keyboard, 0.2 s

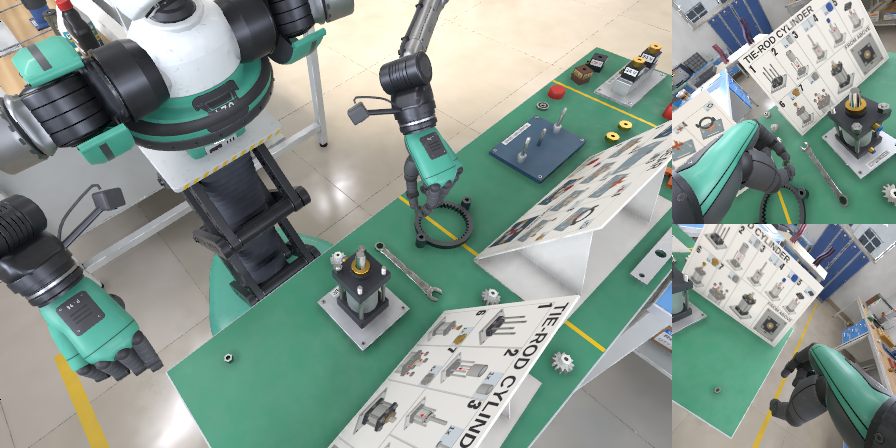R -295 519 196, -1 100 1, 71 2 -70, 21, tips 15 21 124, 15 72 125, 6 43 74, -10 40 66, -21 39 59. L 102 567 455, -11 99 -8, -54 1 84, 1, tips 15 -35 124, 16 -58 125, 6 -45 63, -10 -42 56, -22 -42 51. Base. Camera 733, -6 80 60, 100 8 0

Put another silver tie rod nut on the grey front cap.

L> a22 r17 s35 q7 x1
